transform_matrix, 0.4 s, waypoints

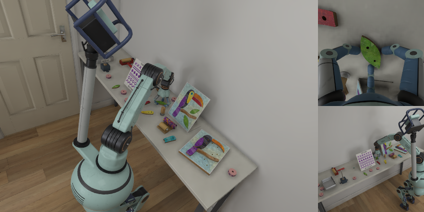R 535 178 4, 0 0 -100, 88 -48 0, 54, tips 0 -35 136, 30 18 136, -30 17 136. Base. Camera -470 -531 981, 63 46 -63, 67 -72 15
matrix: 0.478 0.878 -0.004 0.535 0.878 -0.478 0.001 0.178 -0.001 -0.004 -1.000 0.004; gripper: 0.054; thumb: 0.000 -0.035 0.136; index: 0.030 0.018 0.136; middle: -0.030 0.017 0.136
base: 0.000 0.000 0.000

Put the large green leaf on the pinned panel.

matrix: 0.478 0.879 -0.005 0.535 0.879 -0.478 0.001 0.178 -0.001 -0.005 -1.000 0.002; gripper: 0.043; thumb: 0.000 -0.029 0.133; index: 0.026 0.015 0.132; middle: -0.026 0.015 0.132
